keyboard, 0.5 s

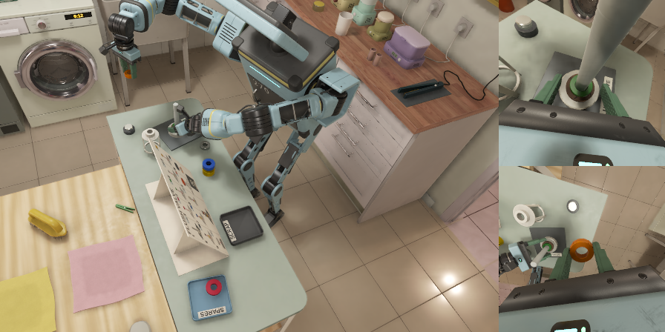R -380 970 1220, 0 100 0, -80 0 60, 40. L -190 1192 1160, -54 64 55, 72 1 70, 72. Base. Camera 1241, 8 78 62, 99 -11 0

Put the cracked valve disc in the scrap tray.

R> x6 L> a3 f3 w2 x24
